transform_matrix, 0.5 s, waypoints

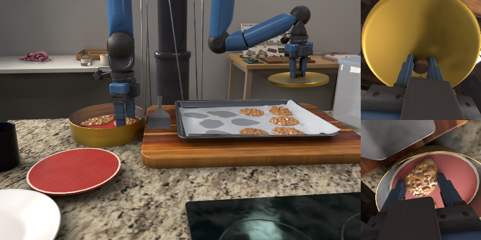R 456 -178 41, 0 0 -100, 96 -29 0, 67. L 185 489 115, 3 10 -99, 7 -99 -9, 30. Base. Camera 1324 -80 369, -93 8 -36, 8 100 0
right matrix: 0.286 0.958 -0.001 0.456 0.958 -0.286 0.002 -0.178 0.002 -0.001 -1.000 0.041; gripper: 0.067
left matrix: 0.997 0.070 0.033 0.185 0.067 -0.993 0.095 0.489 0.039 -0.093 -0.995 0.115; gripper: 0.030
base: 0.000 0.000 0.000

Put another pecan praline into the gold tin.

right matrix: 0.286 0.958 0.000 0.456 0.958 -0.286 0.003 -0.178 0.003 0.000 -1.000 0.041; gripper: 0.082
left matrix: 0.997 0.070 0.033 0.185 0.067 -0.993 0.095 0.489 0.039 -0.093 -0.995 0.116; gripper: 0.000
